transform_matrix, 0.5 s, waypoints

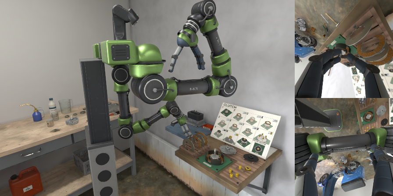R 261 -219 1487, 0 0 -100, 100 0 0, 126, tips 0 -75 146, 12 74 147, -12 74 147. L 476 60 995, 30 -43 -85, 62 76 -17, 13, tips 0 15 146, 12 -14 147, -12 -14 147. Base. Camera -168 -888 1576, 33 90 -27, 93 -35 -4
right matrix: 0.000 1.000 -0.002 0.261 1.000 0.000 -0.001 -0.219 -0.001 -0.002 -1.000 1.487; gripper: 0.126; thumb: 0.000 -0.075 0.146; index: 0.012 0.074 0.147; middle: -0.012 0.074 0.147
left matrix: -0.726 0.621 0.296 0.476 0.478 0.765 -0.432 0.060 -0.494 -0.173 -0.852 0.995; gripper: 0.013; thumb: 0.000 0.015 0.146; index: 0.012 -0.014 0.147; middle: -0.012 -0.014 0.147
base: 0.000 0.000 0.000

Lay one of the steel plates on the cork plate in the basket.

right matrix: 0.000 1.000 -0.002 0.261 1.000 0.000 -0.002 -0.219 -0.002 -0.002 -1.000 1.487
left matrix: -0.330 0.941 0.073 0.476 0.912 0.338 -0.232 0.093 -0.243 -0.010 -0.970 0.998; index: 0.012 -0.015 0.147
